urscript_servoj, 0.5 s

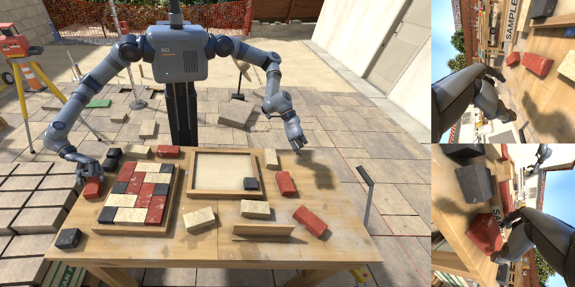R joints -12 53 10 91 109 -58 -125, 503 -457 56, 69 2 -72, 9 99 11, 43, tips 17 5 124, 27 85 125, 6 44 75, -13 40 67. L joints 8 75 -27 109 18 -46 15, 600 459 177, 29 61 -74, -91 42 0, 50, tips 17 -1 123, 28 -91 125, 6 -44 75, -13 -40 67. Torso joints 758. Base. Camera 1111 -86 759, -70 21 -68, 24 97 4
servoj([-0.2027, 0.9300, 0.1661, 1.5849, 1.9097, -1.0086, -2.1776]) # right
rq_move(140) # right
set_thumb([0.017, 0.005, 0.124]) # right
set_index([0.027, 0.085, 0.125]) # right
set_middle([0.006, 0.044, 0.075]) # right
set_ring([-0.013, 0.040, 0.067]) # right
servoj([0.1445, 1.3151, -0.4764, 1.8972, 0.3138, -0.8077, 0.2657]) # left
rq_move(122) # left
set_thumb([0.017, -0.001, 0.123]) # left
set_index([0.028, -0.091, 0.125]) # left
set_middle([0.006, -0.044, 0.075]) # left
set_ring([-0.013, -0.040, 0.067]) # left
set_torso([0.758])
set_base([0.000, 0.000, 0.0000])

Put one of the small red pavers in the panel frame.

servoj([-0.1845, 0.8966, 0.1452, 1.5401, 1.8951, -1.0017, -2.2153]) # right
rq_move(155) # right
set_thumb([0.017, 0.009, 0.124]) # right
set_index([0.027, 0.083, 0.125]) # right
set_ring([-0.013, 0.040, 0.066]) # right
servoj([0.1455, 1.3145, -0.4771, 1.8974, 0.3134, -0.8090, 0.2656]) # left
set_thumb([0.016, 0.000, 0.123]) # left
set_index([0.028, -0.092, 0.125]) # left
set_ring([-0.013, -0.041, 0.066]) # left
